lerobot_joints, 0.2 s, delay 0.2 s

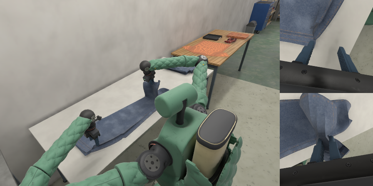R joints 131 65 -110 129 -79 116 -122, 547 -385 219, 0 -42 -91, 0 -91 42, 13. L joints 115 71 -98 140 107 -94 -21, 485 292 118, 0 1 -100, -100 0 0, 57. Torso joints 449. Base. Camera -236 599 955, 57 -60 -56, -74 -67 -5
{"right_j1.pos": 131.4, "right_j2.pos": 65.0, "right_j3.pos": -109.7, "right_j4.pos": 128.9, "right_j5.pos": -78.8, "right_j6.pos": 115.6, "right_j7.pos": -121.6, "right_grip.pos": 12, "left_j1.pos": 115.2, "left_j2.pos": 70.9, "left_j3.pos": -98.1, "left_j4.pos": 139.7, "left_j5.pos": 106.6, "left_j6.pos": -94.1, "left_j7.pos": -21.2, "left_grip.pos": 52, "t1.pos": 449.3, "forward.pos": 0.0, "left.pos": 0.0, "turn_left.pos": 0.0}

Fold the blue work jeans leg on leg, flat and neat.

{"right_j1.pos": 132.1, "right_j2.pos": 64.4, "right_j3.pos": -110.5, "right_j4.pos": 128.9, "right_j5.pos": -78.6, "right_j6.pos": 115.2, "right_j7.pos": -121.2, "right_grip.pos": 10, "left_j1.pos": 115.2, "left_j2.pos": 71.0, "left_j3.pos": -98.1, "left_j4.pos": 139.7, "left_j5.pos": 106.5, "left_j6.pos": -94.0, "left_j7.pos": -21.2, "left_grip.pos": 52, "t1.pos": 449.8, "forward.pos": 0.0, "left.pos": 0.0, "turn_left.pos": 0.0}
